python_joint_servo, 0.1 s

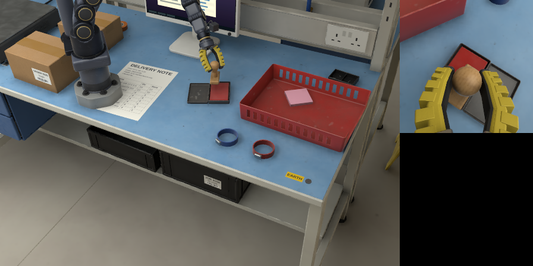R joints 3 17 -19 27 -41 12 -34, 391 -116 106, 10 -74 -66, -99 -13 0, 28. Camera 20 -1390 998, 17 72 -67, 96 -28 -5
arm.servo_j([0.044, 0.302, -0.332, 0.478, -0.716, 0.214, -0.589])
arm.gripper.move(0.028)

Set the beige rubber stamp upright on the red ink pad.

arm.servo_j([0.047, 0.303, -0.337, 0.478, -0.719, 0.211, -0.588])
arm.gripper.move(0.022)
